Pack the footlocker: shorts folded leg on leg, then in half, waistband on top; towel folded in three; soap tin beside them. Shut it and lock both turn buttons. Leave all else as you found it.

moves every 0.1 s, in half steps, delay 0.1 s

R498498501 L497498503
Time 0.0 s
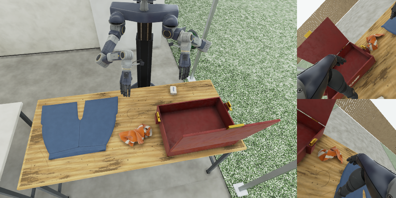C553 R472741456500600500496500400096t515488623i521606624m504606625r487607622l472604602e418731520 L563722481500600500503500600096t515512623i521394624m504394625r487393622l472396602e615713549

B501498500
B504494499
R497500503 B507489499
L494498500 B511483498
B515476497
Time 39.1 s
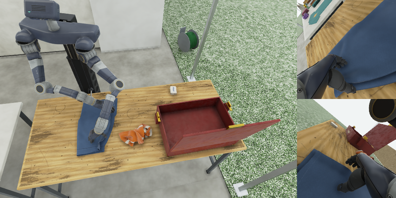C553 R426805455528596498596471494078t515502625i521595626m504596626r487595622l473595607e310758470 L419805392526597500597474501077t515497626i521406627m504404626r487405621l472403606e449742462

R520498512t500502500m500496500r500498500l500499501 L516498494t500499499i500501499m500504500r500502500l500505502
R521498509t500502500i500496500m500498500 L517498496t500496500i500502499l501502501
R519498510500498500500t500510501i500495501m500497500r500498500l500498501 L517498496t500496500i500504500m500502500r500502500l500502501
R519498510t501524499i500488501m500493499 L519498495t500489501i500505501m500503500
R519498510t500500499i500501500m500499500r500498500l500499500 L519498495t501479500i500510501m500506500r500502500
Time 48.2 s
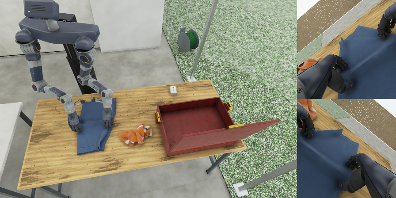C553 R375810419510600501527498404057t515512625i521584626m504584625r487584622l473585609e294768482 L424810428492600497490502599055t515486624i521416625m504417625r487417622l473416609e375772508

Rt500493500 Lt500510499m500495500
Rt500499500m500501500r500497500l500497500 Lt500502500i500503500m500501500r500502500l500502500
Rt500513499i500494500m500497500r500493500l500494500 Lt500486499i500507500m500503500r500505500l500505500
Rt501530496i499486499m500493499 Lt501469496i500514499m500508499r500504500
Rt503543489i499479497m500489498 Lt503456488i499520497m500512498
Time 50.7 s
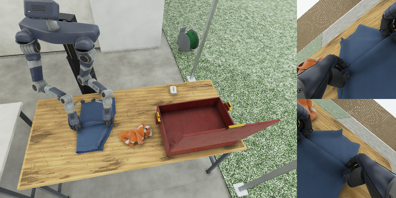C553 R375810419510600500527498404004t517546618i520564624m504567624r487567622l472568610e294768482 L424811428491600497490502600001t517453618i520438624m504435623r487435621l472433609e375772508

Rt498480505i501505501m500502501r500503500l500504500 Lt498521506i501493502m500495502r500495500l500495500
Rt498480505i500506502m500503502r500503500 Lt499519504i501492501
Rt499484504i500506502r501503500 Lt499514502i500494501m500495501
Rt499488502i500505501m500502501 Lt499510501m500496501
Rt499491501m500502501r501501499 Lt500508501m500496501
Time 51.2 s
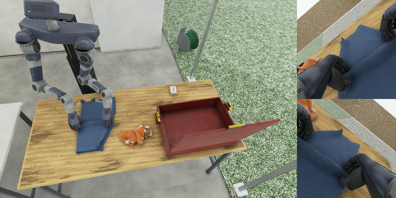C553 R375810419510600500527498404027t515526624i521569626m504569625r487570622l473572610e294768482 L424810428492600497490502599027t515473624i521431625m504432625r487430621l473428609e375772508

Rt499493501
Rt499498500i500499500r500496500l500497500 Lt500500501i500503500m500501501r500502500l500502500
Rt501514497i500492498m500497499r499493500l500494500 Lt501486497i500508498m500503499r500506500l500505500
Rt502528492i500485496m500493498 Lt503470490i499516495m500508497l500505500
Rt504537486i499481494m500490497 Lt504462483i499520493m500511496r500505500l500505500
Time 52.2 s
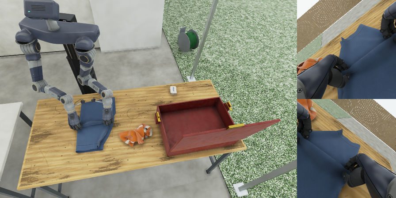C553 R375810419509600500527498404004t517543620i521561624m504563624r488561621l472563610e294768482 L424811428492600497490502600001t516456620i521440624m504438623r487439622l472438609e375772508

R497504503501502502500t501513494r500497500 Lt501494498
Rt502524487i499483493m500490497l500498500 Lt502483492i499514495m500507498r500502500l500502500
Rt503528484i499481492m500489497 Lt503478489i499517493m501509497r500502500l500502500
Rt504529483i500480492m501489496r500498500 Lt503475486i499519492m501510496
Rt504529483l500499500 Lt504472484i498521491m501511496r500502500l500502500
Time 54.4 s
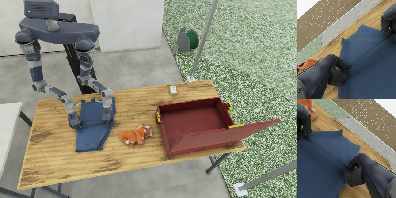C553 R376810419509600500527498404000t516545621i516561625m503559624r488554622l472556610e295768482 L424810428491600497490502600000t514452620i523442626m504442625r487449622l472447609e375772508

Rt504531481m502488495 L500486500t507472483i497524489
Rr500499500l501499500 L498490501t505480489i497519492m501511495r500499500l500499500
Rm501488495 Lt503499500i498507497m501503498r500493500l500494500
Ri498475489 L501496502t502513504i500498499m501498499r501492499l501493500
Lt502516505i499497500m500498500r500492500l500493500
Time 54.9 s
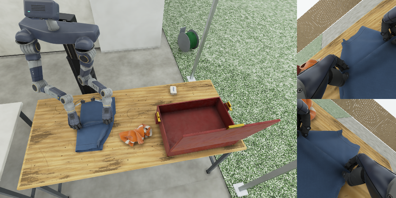C553 R375810418509600500527498404000t520545621i522560626m505558624r488553622l473555610e294768482 L424808428492600497490502600000t513452620i522442626m504442626r487447622l472445609e375772508

Lt503515504m500497500l500495500
Lt501509501i500496500m500496500r500495500l500495500
L498498501t500504500i500497500l500495500
Lt500501499m500498500
hold
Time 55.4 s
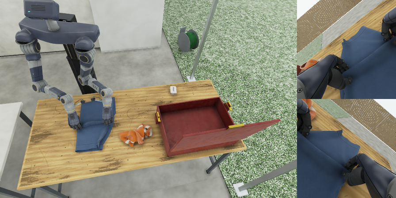C553 R375810418509600500527498404000t520545621i522560626m505558624r488553622l473555610e294768482 L424807428492600497490502600019t515471625i521437625m504437625r488437621l472435609e376772508

Lt500503500i500496500m500496500r500496500l500497500
hold
L498498501
hold
Lt500503500i500497500m500497500r500497500l500496500
L501496502
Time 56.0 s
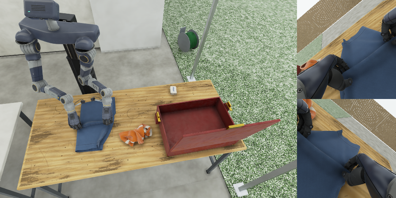C553 R375810418509600500527498404000t520545621i522560626m505558624r488553622l473555610e294768482 L424807428492600497490502600026t515473624i521433625m504433625r488432621l472431609e376772508

L501494502t500503500i500497500m500497500r500497500l500496500
L501490502t500505500i500496500m500496500r500496500l500496500
L500486503t500504500
L500482503t500506500i500494500m500494500r500494500l500494500
L501478502t500503500i500497500m500497500r500497500l500497500
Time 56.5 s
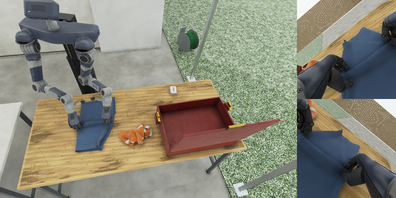C553 R375810418509600500527498404000t520545621i522560626m505558624r488553622l473555610e294768482 L424805428491600497490502599037t515479624i521427625m504427625r488427622l472425609e376773508

L501480502t500507500i500493500m500493500r500493500l500494500
L503486503t500503500i500497500m500497500r500497500l500497500
L505492503502504499500t500507500i500494500m500494500r500494500l500494500
L510498502500508497500t500503500i500497500m500497500r500497500l500497500
L514500504499510496500t500506500i500494500m500494500r500494500l501497500
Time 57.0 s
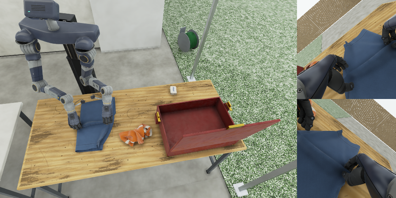C553 R375810418509600500527498404000t520545621i522560626m505558624r488553622l473555610e294768482 L425801428492600498492502600053t515487625i521419625m504419625r487419622l472416610e379773508

L518500506500510497500t500503500i500497500m500497500r500497500l501497500
L522500505500510497500t500506500i500494500m500495500r500494500l500495499
L525502505499510496500t500504500i500497500r500497500
L529504507499510496500t500506500i500495500m500494500r500495500l500497499
L528504508500510497500m500496500
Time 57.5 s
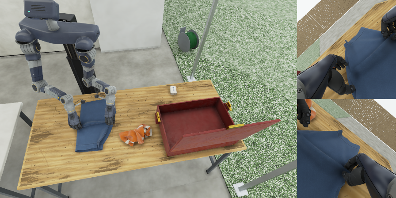C553 R375810418509600500527498404000t520545621i522560626m505558624r488553622l473555610e294768482 L431802429496600498502502600066t515494625i521413626m504413625r487412622l472411609e384775506

L518502506r500497500
L504500502i500499500
hold
hold
hold
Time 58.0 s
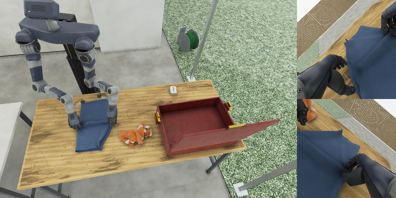C553 R375810418509600500527498404000t520545621i522560626m505558624r488553622l473555610e294768482 L435802430496600498505502600073t515497625i521410626m504409625r487409622l473409608e388776505

hold
hold
L498500501
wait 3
L501508504500502497500
L502516509
L501518510499500496500
L499516508500498494500
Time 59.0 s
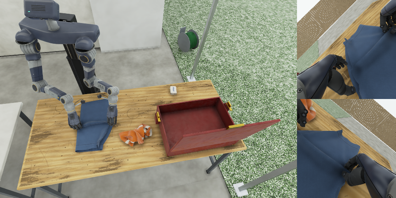C553 R375810418509600500527498404000t520545621i522560626m505558624r488553622l473555610e294768482 L435804430497600498506502600073t515497625i521410626m504409625r487409622l473409608e386775505

L498516507500500494500
L498514504499500496500
L500512503
L501512502
L500510500
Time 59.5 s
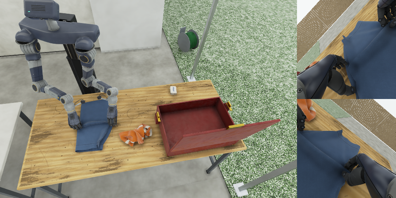C553 R375810418509600500527498404000t520545621i522560626m505558624r488553622l473555610e294768482 L435808432501600498506502600073t515497625i521410626m504409625r487409622l473409608e382774506

L498510501
L498508501
L500508503
hold
hold
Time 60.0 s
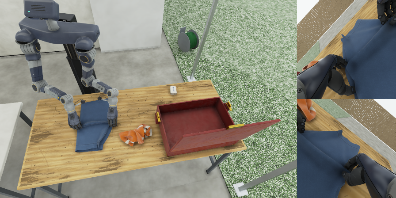C553 R375810418509600500527498404000t520545621i522560626m505558624r488553622l473555610e294768482 L435811432501600498506502600073t515497624i521410626m504409625r487409622l473409608e382774506

hold
Lt500498500i500502500m500502500r500502500
Lt501486500i500507500m500504500r500506500l500503501
Lt502471498i499515500m500508500
Lt503462494i499520499m500511499r500505500l500504501
Lt502474495m500511499r500508500l500507500
Lt500490497i500512498m500511499r500513500l500513500
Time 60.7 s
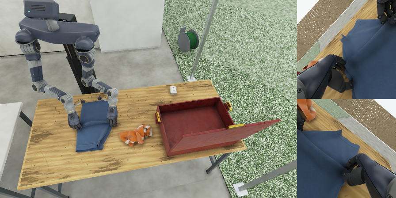C553 R375810418509600500527498404000t520545621i522560626m505558624r488553622l473555610e294768482 L435811432501600498506502600039t516473623i521421626m504418625r487415622l473413609e382774506

Lt499503501i500508499m500509500r500514500l500514500
Lt499507502r500511500l500511500
Lt499507502i500503500r500507500
Lt499507502i500501500m500500501r500502500l500501500
L500502503t499511503i500495501m500494501r500494500l500493500
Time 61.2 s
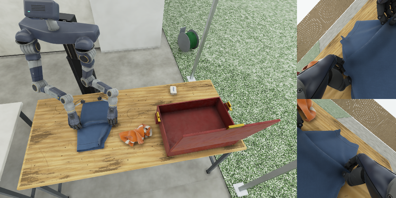C553 R375810418509600500527498404000t520545621i522560626m505558624r488553622l473555610e294768482 L435811431501600498506502600023t516468622i521430625m504430624r487432622l472430610e382774506

Lt500517502i500489501m500488501r500487500l500487500
Lt500517501i500487500m500488500r500485500l500486500
Lt500516500i500489500
Lt500512500i500492500
Lt501510500i500495500
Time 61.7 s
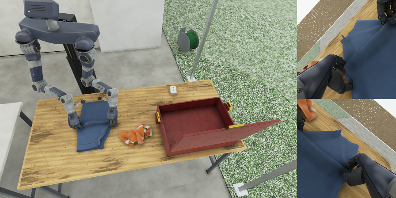C553 R375810418509600500527498404000t520545621i522560626m505558624r488553622l473555610e294768482 L435811431502600498506502600053t514486624i521418625m504417625r487417622l472415610e382774506

hold
Lt501494500i500501500m500501500r500505500l500505500
Lt501478498i500510500m500505499
Lt503463493i500518499m500509499
Lt504457487i499523497m500512498r500503500l500502499
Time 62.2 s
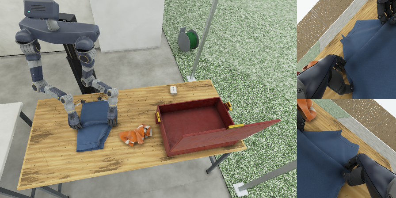C553 R375810419509600500527498404000t520545621i522560626m505558624r488553622l473555610e294768482 L435811432502600498506502600054t515486624i521416625m504418625r487420622l472419610e382774506

Lt503473490i499519496m500512498r500507500l500506499
Lt500493499i500511498m500509499r500510500l500510500
Lt499508506i500504500r500511500l500510500
Lt498510505i500502500m500501501r500506500l500506500
Lt499516505i500497501m500496502r500498500l500498500
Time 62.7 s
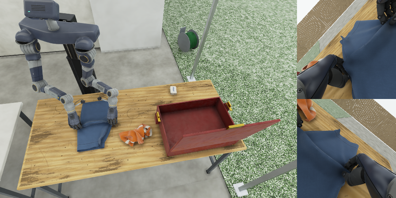C553 R375810418509600500527498404000t520545621i522560626m505558624r488553622l473555610e294768482 L435811431501600498506502600002t517451616i521435624m504433623r487429622l472427609e381774506

Lt499523505i500491502m500491502r500492500l500492500
Lt499522503i500489501m500491501r500491500l500491500
Lt499515502i500489501
Lt499511500i500491500
Lt500508500
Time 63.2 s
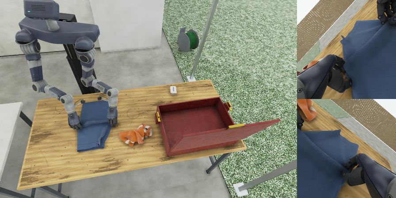C553 R375810419509600500527498404000t520545621i522560626m505558624r488553622l473555610e294768482 L435811432501600498506502600038t515478624i521426625m504425625r487424622l472422609e382774506

Lt500507500i500496500
Lt500501501i500502500m500502500r500502500l500502500
Lt501492500i500504500r500505500l500504500
Lt502475496i500512499m500506499
Lt504461487i500520496m500510497l500503500
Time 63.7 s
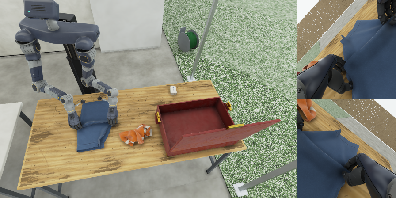C553 R375810419509600500527498404000t520545621i522560626m505558624r488553622l473555610e294768482 L435811432501600498506502600043t515482624i521423625m504425625r487426622l472424609e382774506

Lt504462484i500522495m500512497r500504500l500504500
Lt502481492m500510498r500506500l500507500
Lt500498501i499509498m500505500r500508500l500508500
Lt500501502i499508499m500501501r500505500l500505500
Lt499510505i500503500m500497502r500500499l501500500
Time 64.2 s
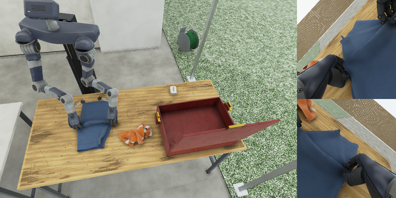C553 R375810419509600500527498404000t520545621i522560626m505558624r488553622l473555610e294768482 L435811432501600498506502600000t517450616i521436624m504439622r487433622l472431609e382774506

Lt499520506i500497501m500493502r500496500l501496500
Lt499522506i500494501m500493502r500495500l500495500
Li500493501
Li500493501
Lt500506501i500495501
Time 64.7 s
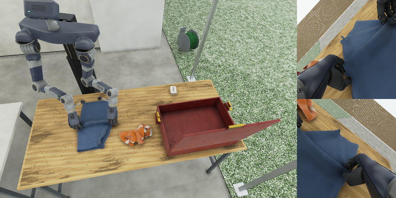C553 R375810419509600500527498404000t520545621i522560626m505558624r488553622l473555610e294768482 L435811432501600498506502600023t515471624i521433625m504432625r487431622l472429609e382774506

Lt500507501
Lt500499500i500499500m500501500r500505500l500505500
Lt501488498i500505499m500503499
Lt502478493i500511497m500506498
Lt503474490i500514496m500507497
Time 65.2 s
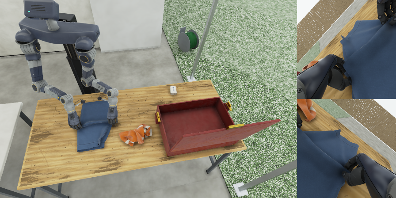C553 R375810419509600500527498404000t520545621i522560626m505558624r488553622l473555610e294768482 L435811432501600498506502600019t516467623i521432625m504434625r487435622l472433609e382774506

Lt501486495i500509498m500505499r500502500l500502500
Lt500499501i500503500m500501501r500502500
Lt500495499i499506499m500502501r500502500l500503500
Lt500496499r500503500l500503500
Lt501490496i499510498m501504499r500503500l500503500
Lt501491497i500509498r500503500
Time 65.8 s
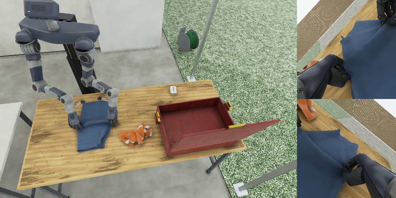C553 R375810418509600500527498404000t520545621i522560626m505558624r488553622l473555610e294768482 L435811432501600498506502600001t516454620i521438624m504439624r487438622l472437609e381774506

Lt503481490i500515495m500507497l501502500
Lt503476486i499518493m500508497r500502500
Lt504473483i499520492m500509496l500502500
L498502501t504473483i499521491m501507497
Li499522491r500501500l500502500
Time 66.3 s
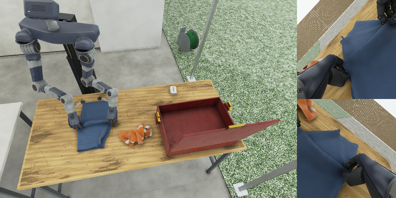C553 R375810419509600500527498404000t520545621i522560626m505558624r488553622l473555610e294768482 L435811432501600498506502600000t516453620i521438624m504444623r487442622l473440609e381774506

Lt504473483r500502500
Li499523491m500504499
Lt505473483l500501500
Rt501532481 Li501524491r500501500
Lt506472483l500501500
hold
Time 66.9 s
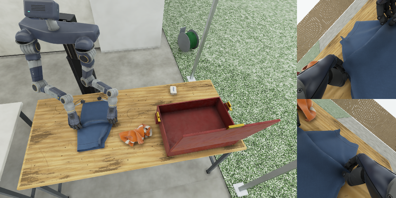C553 R375810419509600500527498404000t520545621i522560626m505558624r488553622l473555610e294768482 L434811431501600498506502600000t514452619i516437625m504448622r487444622l472442609e381774507

Rm500488495l500499500 Li504525490m501505498r500501500l500501500
Ri497474488r500499500 Lt507472482
Lt506472482i503526490l500501500
Lt505472482r500501500
Li499527489l500501500
Lm500503499r500501500l500501500
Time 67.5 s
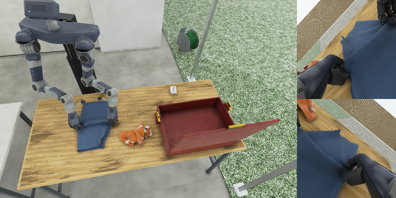C553 R375810419509600500527498404000t520545621i523560626m504558625r488552622l473554610e294768482 L435811432501600497506502600000t516449619i523437626m504451621r487446622l472444609e382774506

Lr500501500l500501500
Li493524490r500501500l500501500
Lt505478485m501505498r500501500
hold
Rt501532480 Lt508480486i498526488
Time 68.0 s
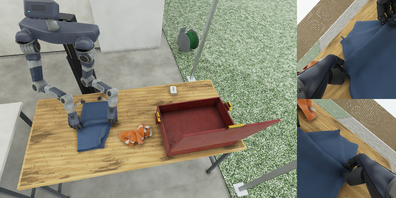C553 R375810419509600500527498404000t520545621i523560626m504558625r488552622l473554610e294768482 L435811431501600498506502600000t513443617i523440625m503449622r487447622l472445609e381774507

hold
Li498527488
Ll500501500
R498504504 L497502503
R498502504 L497498503
R498496504 L498494501
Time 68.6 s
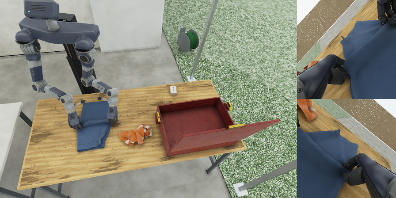C553 R375810419509600500527498404000t520545621i523560626m504558625r488552622l473554610e294768482 L435811432501600498506502600000t514443616i524438626m504449622r487448622l472446609e382774506

R498492504m501487494 L498490501
R500488503 L498484501
R500484503 L498482501
R500482503 L500482500
R500482503 L500480500
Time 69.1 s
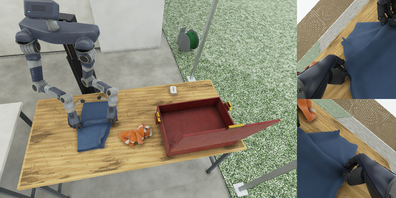C553 R375808419509600501527498404000t520545621i523560626m505557625r488552622l473554610e295768482 L435809431501600498506502600000t514443616i524438626m504449622r487448622l472446609e382774506

R500482503 L498480501
R500480503 L498478501500498500500
R498478501498502501500 L498476501500496500500
R498476501 L498476501498496501500
R500474503 L498474501498496501500
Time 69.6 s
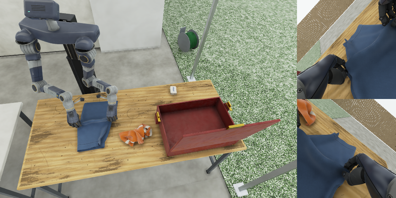C553 R375804419509600501527498404000t520545621i523560626m505557625r488552622l473554610e295767481 L435803431502600498505502600000t514443616i524438626m504449622r487448622l472446609e384775506

R500472503 L498472501500494500500
R498470501498502501500 L498470501
R498468501 L500468503498496501500
R500466503 L500468503498494501500
R498466501498500501500 L500466503
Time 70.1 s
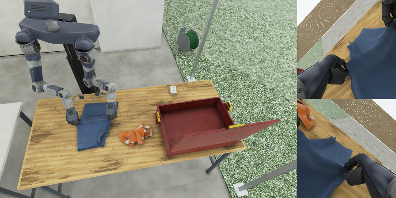C553 R375795419508600500525498403000t520545621i523560626m505557625r488552622l473554610e296766478 L435795431501600498500502600000t514443616i524438626m504449622r487448622l472446609e386775506

R498464501 L500464500500496500500
R500462503498502501500 L498462501498496501500
R500460503 L498460501497496500500
R497460503 L498460501498496501500
R497458503e503484476 L498458501500494500500
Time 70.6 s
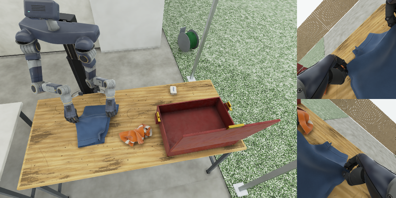C553 R376786419507600498524497403000t520545621i523560626m505557625r488552622l473554610e298763475 L435786431501600497496503600000t514443616i524438626m504449622r487448622l472446609e391776505

R498456501498502501500 L498456501500494500500
R498462501 L498462501
R500478503
L498494504
hold
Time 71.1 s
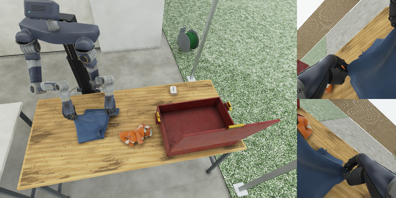C553 R376776419506600498523496403000t520545621i523560626m505557625r488552622l473554610e299760470 L435776431501600497492503600000t514443616i524438626m504449622r487448622l472446609e399777503

hold
hold
hold
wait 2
R497482503 L498482501497498500500
R497466503 L498466501
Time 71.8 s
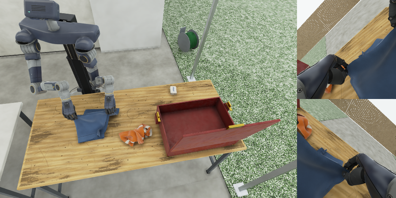C553 R376776419506600498523497403000t520545621i523560626m505557625r488552622l473554610e299760470 L435776431500600497492503600000t514443616i524438626m504449622r487448622l472446609e399777503

R498460501497500500500 L497460503e542496494
R498462501 L497462503497500500500e545496494
R497462503497500500500 L500462503e542496491
R497462503 L496462501e542494488
R496462501 L496462501497500500500e542492488
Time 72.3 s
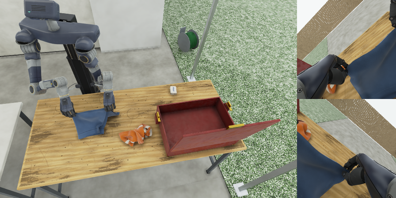C553 R375766419506600496523495403000t520545621i523560626m505557625r488552622l473554610e301757467 L435766431501600495491505599000t514443616i524438626m504449622r487448622l472446609e409776501

R496462501497500500500 L496462501
R494462502 L496462501497498500500
R494462502 L496462501
R497464503499500498500 L494464500
R497464503 L494464500498500501500
